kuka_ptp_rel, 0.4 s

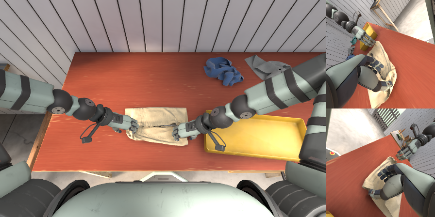R joints 114 30 23 131 -3 5 -106, 309 -85 897, 0 0 -100, -1 100 0, 42, tips 13 12 104, 18 67 105, 4 66 105, -11 67 102. L joints 123 40 14 129 -1 -6 -112, 333 148 912, 1 0 -100, -2 100 0, 42, tips 13 -12 104, 17 -66 105, 3 -67 105, -11 -67 102. Torso joints 802. Base. Head 0 62. Camera 119 0 1516, 47 0 -88, 0 -100 0

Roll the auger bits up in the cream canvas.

R: PTP_REL {A1 -1.45, A2 -0.33, A3 0.04, A4 -0.98, A5 -0.46, A6 0.47, A7 -0.12}
R: GRIP(42.8)
L: PTP_REL {A1 -2.55, A2 -0.58, A3 0.72, A4 -1.75, A5 -0.99, A6 0.20, A7 -0.23}
L: GRIP(42.0)
